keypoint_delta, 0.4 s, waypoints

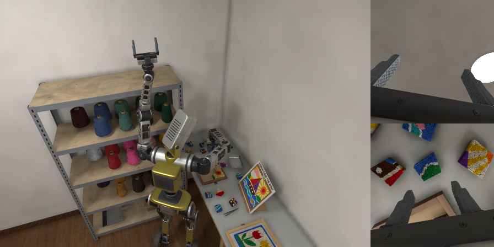R 218 1407 1562, 0 100 0, 100 0 1, 66. L -228 318 1231, 2 -100 -9, -96 1 -28, 110. Base. Camera 1473, -2 58 82, 100 3 0

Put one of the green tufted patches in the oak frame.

R499521529505501473495501530 L500500500 B500500500
